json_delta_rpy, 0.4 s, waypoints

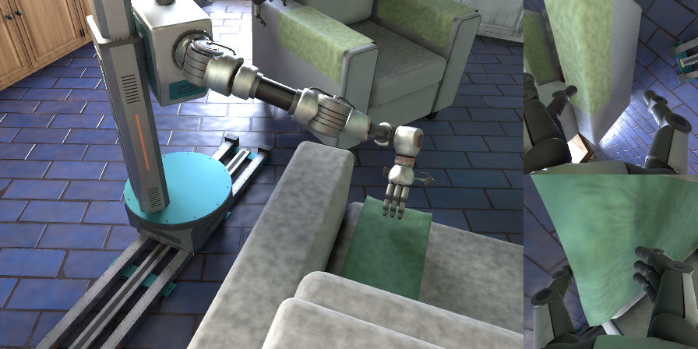R 545 -634 446, -40 -44 -81, -64 -49 59, 92, tips 0 -67 145, 23 43 147, 0 43 147, -23 43 147. L 578 301 754, 57 2 -82, -82 -1 -57, 100, tips 0 60 145, 23 -102 129, 0 -58 147, -23 -102 129. Base. Camera -278 -1344 1476, 33 67 -66, 90 -44 0

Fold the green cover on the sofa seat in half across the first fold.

{"right": {"position": {"x": 5.1, "y": 3.6, "z": 3.2}, "grip": 0.67, "thumb": {"thumb_x": 0.0, "thumb_y": 0.4, "thumb_z": 0.1}, "index": {"index_x": 0.0, "index_y": -7.7, "index_z": 0.0}, "middle": {"middle_x": 0.0, "middle_y": -7.9, "middle_z": 0.0}, "ring": {"ring_x": 0.0, "ring_y": -7.9, "ring_z": 0.0}}, "left": {"thumb": {"thumb_x": 0.0, "thumb_y": 0.1, "thumb_z": -0.1}, "index": {"index_x": 0.0, "index_y": 0.0, "index_z": -0.1}, "middle": {"middle_x": 0.0, "middle_y": 0.1, "middle_z": 0.1}, "ring": {"ring_x": 0.0, "ring_y": -0.2, "ring_z": -0.3}}}
